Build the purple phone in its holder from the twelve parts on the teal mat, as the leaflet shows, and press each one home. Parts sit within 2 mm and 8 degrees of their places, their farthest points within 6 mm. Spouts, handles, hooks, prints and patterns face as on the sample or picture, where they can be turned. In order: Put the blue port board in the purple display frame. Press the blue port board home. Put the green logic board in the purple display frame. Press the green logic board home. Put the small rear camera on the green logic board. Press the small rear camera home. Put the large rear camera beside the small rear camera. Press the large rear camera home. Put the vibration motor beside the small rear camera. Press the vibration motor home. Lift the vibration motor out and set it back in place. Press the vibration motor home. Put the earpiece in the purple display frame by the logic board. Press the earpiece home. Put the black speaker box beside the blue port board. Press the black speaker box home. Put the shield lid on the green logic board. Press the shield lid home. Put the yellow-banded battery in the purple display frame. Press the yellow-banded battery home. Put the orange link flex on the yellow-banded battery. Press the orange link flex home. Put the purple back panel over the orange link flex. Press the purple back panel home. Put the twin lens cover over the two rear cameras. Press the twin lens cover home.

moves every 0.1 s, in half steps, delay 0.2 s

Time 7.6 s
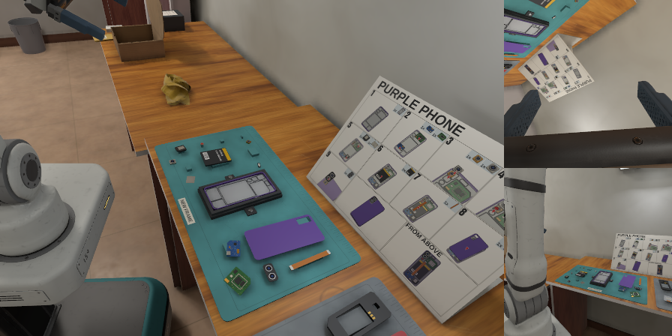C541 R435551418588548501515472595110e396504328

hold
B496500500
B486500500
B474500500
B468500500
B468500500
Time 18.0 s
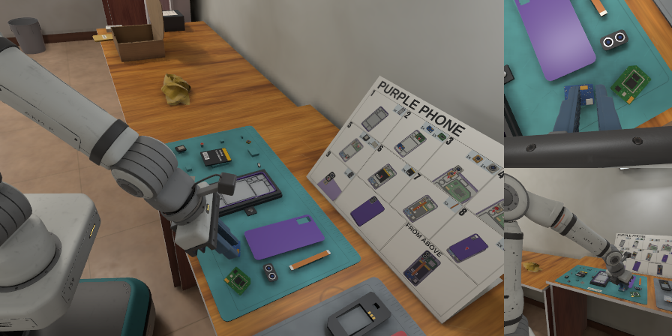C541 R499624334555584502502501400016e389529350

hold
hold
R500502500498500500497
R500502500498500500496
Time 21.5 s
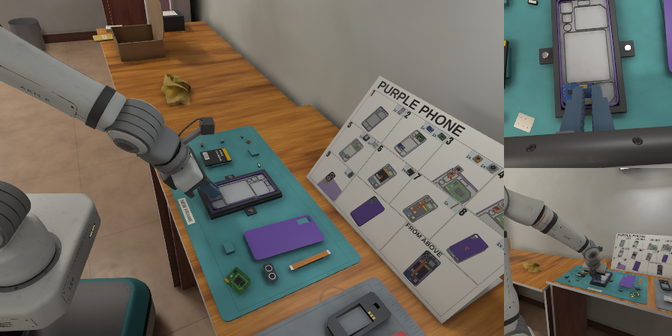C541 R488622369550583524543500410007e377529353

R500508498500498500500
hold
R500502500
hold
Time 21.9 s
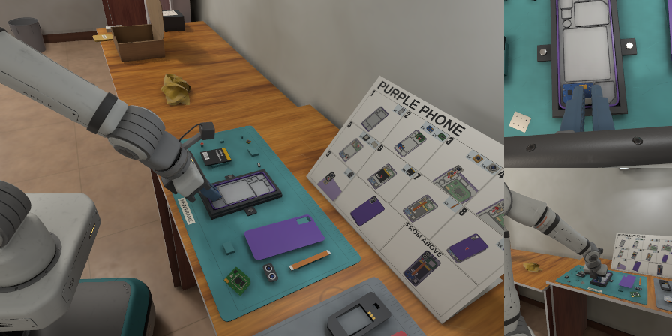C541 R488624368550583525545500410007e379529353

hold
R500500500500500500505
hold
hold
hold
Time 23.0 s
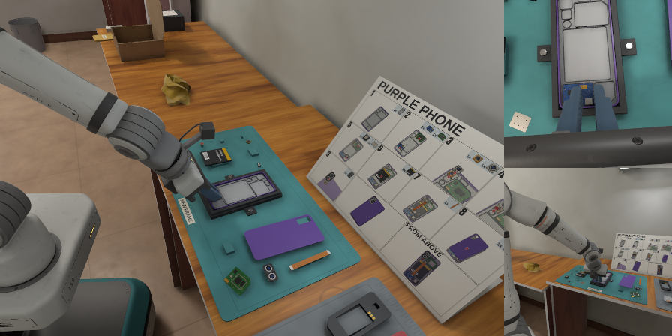C541 R488623368550583525545500411012e379529353

R503498522
R505500518500502500497
hold
R500498500500500500497
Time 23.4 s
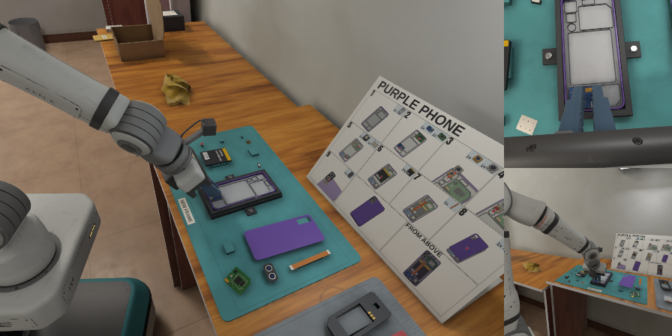C541 R488623371549584525544501410009e379529353

hold
hold
hold
R500506500
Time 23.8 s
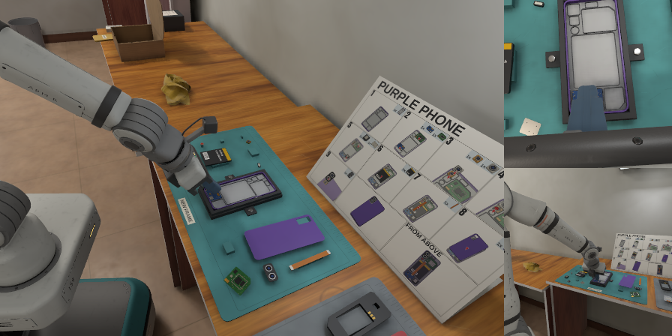C541 R488622371549584524544500410000e379529353

R498512500
R500516500
R500516500
R500524500
R500534500
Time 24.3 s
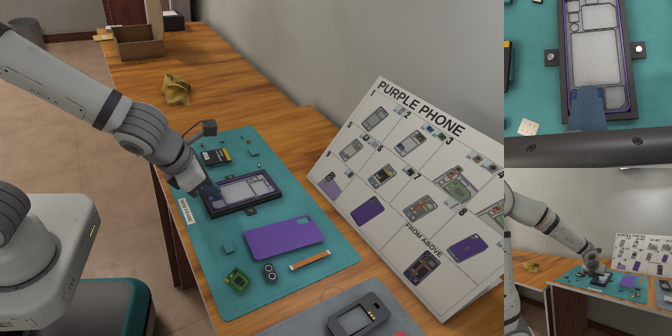C541 R488624371550583524543501410000e380529353

R502536500
R502540500
hold
R502538500
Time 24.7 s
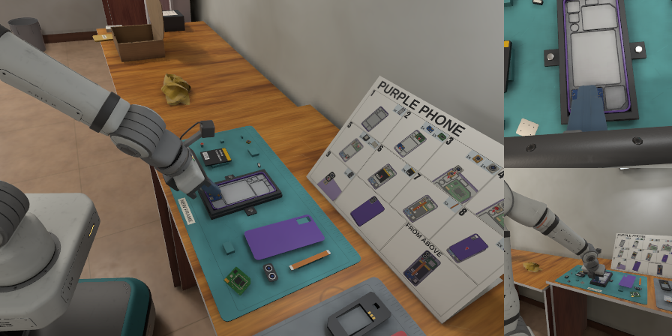C541 R488624371551582525543500410000e380528353

R502528500
R500514500
R500502500
R500492500
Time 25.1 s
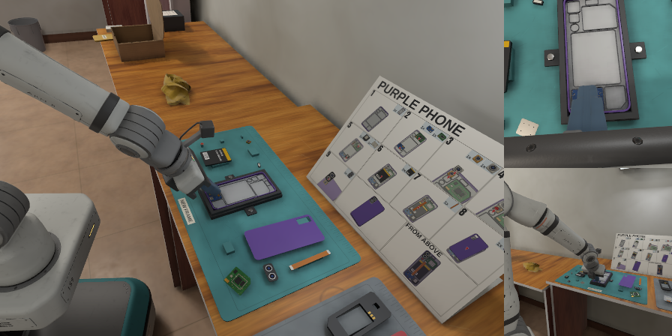C541 R488624371551582525544500410000e380529353

R500486500
R500484500
hold
hold
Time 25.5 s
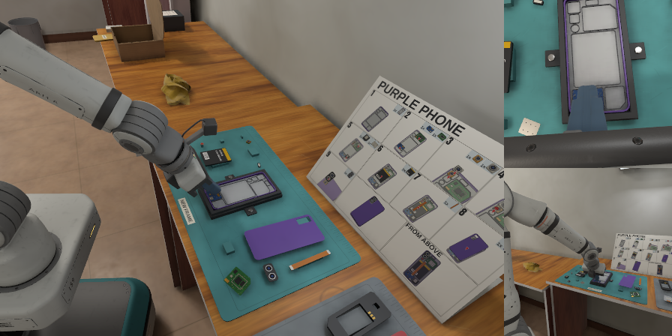C541 R488623371549584524544501410000e379529353

hold
R500490498
R501480496500502500500
R504476485502510500500
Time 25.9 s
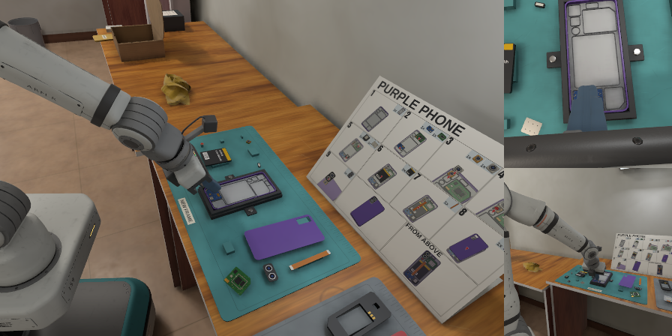C541 R488622371549584524543501410000e378529353

R508482475504518499527
R512488460506526497500
R515496449507532495500
R516500443507536495500
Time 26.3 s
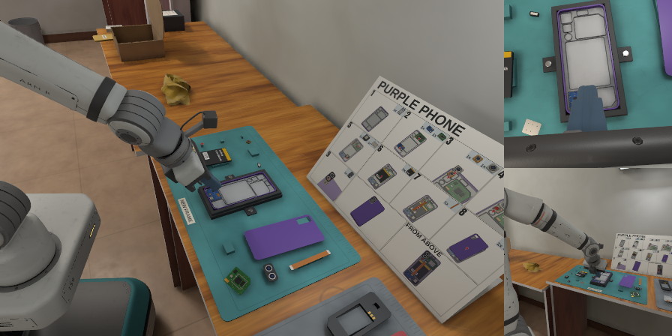C541 R489618368551583522537502407000e376529353

R518500443507538495500
R518500443507538495500
R516500443507536495500
R516500443507536495500
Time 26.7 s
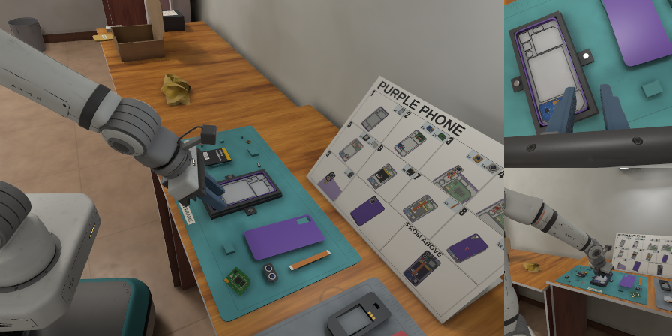C541 R493617357558580512512506401027e376529353

R516500443507538495500
R516500443508538497500
R514500445508536497500
R514500443507536495500
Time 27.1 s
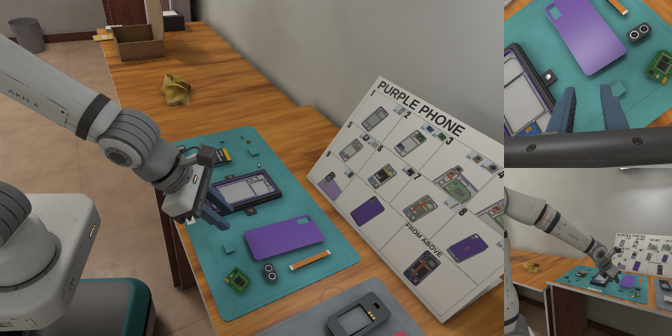C541 R496617345563578500485512402027e378529353

R514498443507538495500
R516500443507538495500
R514500445507538495500
R515500447508536497500
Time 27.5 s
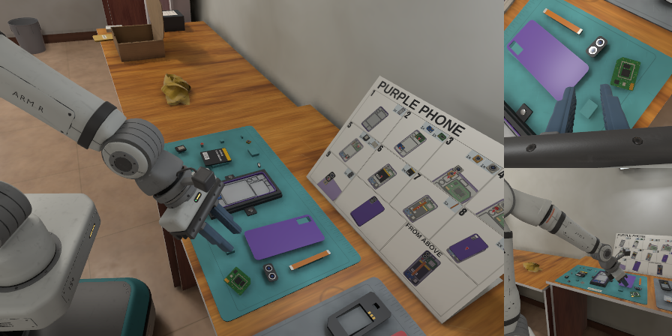C541 R499617333563576487460518410027e382529352

R513502452508532497500
R509510464506524497500
R503518479504514497500
R501520490
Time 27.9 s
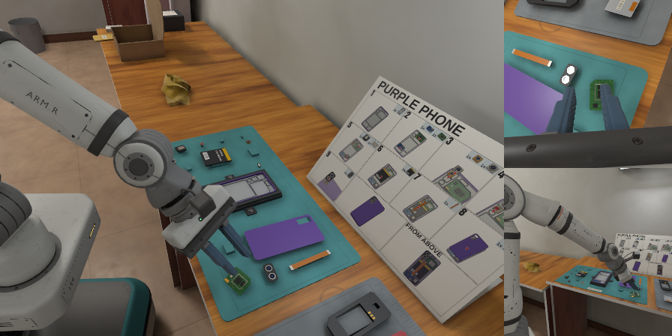C541 R503617321560576475439524425027e387529351

R499518496500502500500
R500510500
hold
hold
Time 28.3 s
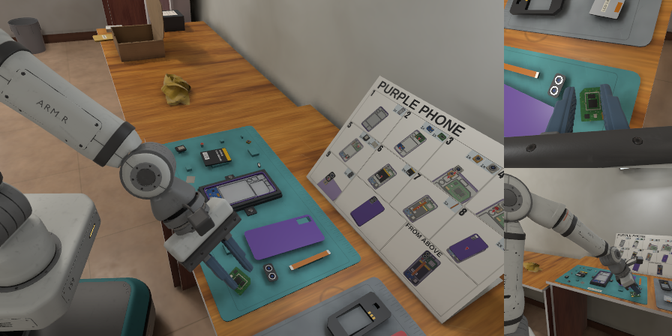C541 R503621318559575472434526429027e390530350

R500508500
R502516500
R502518500
R500516498498500500500
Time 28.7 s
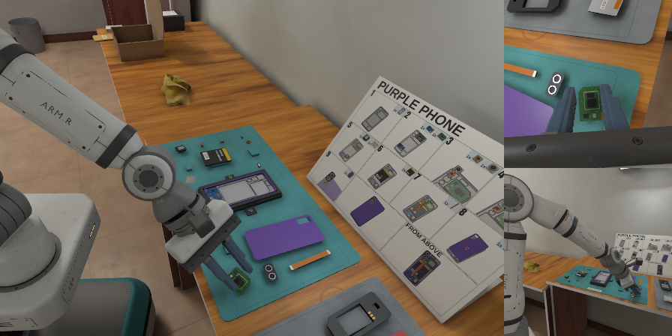C541 R503623318559575472434526429027e391530350

R500510498
R500506500
hold
hold
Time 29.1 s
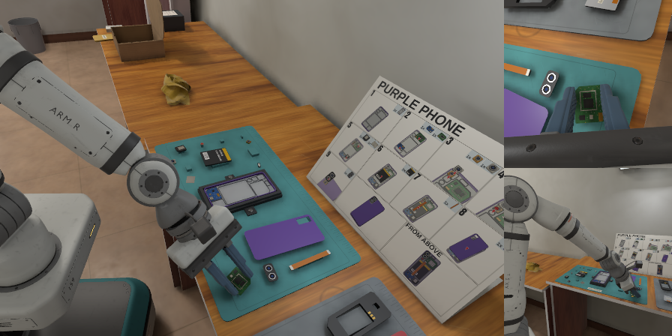C541 R504625318559575471434525429027e393530350

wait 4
R500502500500500500497
hold
hold
R500502500500500502497
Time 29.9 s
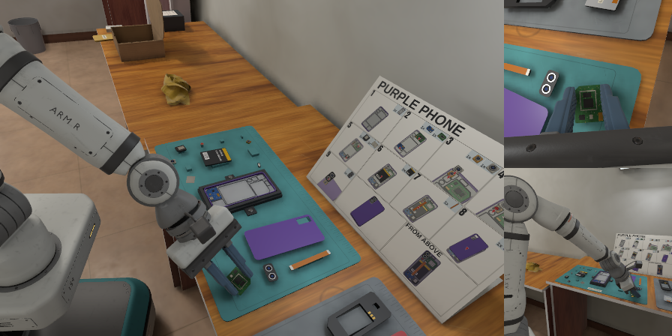C541 R503625318560575471434525429025e393530350

hold
R500502500500500500497
hold
R500502500500500500497
